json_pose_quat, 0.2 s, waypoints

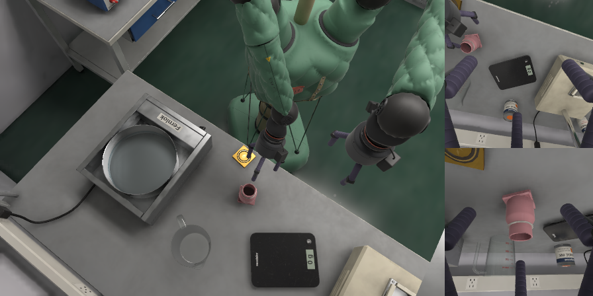R 459 -249 908, 37 -28 -88, 17 96 -24, 102. L 556 -83 1189, 0 0 -100, 0 100 0, 102. Camera 738 -428 1902, -35 7 -93, 18 98 1
{"right": {"position": [0.459, -0.249, 0.908], "rotation": [0.201, 0.060, 0.969, -0.134], "gripper": 0.102}, "left": {"position": [0.556, -0.083, 1.189], "rotation": [0.001, 0.000, -1.000, -0.001], "gripper": 0.102}}

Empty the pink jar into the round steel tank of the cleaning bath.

{"right": {"position": [0.468, -0.255, 0.902], "rotation": [0.216, 0.060, 0.964, -0.144]}, "left": {"rotation": [0.001, 0.000, -1.000, 0.000]}}
